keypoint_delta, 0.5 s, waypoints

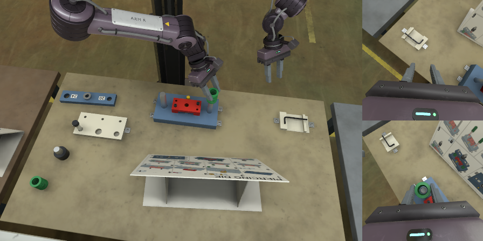R 114 737 500, 41 86 -32, -62 0 -79, 39. L 354 749 582, 22 86 -45, -90 0 -43, 40. Base. Camera 902, 0 89 47, 100 1 0

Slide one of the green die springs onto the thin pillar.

R499547500495501493507501508 L500500500 B500500500
